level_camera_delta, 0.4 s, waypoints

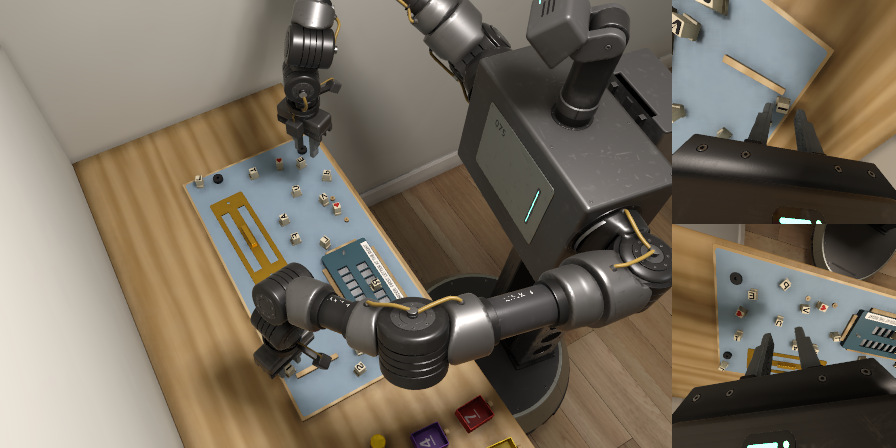R -78 1069 896, 0 100 0, 82 0 -57, 31. L -109 1179 433, 0 100 0, -69 0 -72, 31. Base. Camera 2061, -1 84 54, 100 1 0

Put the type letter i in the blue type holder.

R500500500500500500500 L499527503500501500500 B500500500
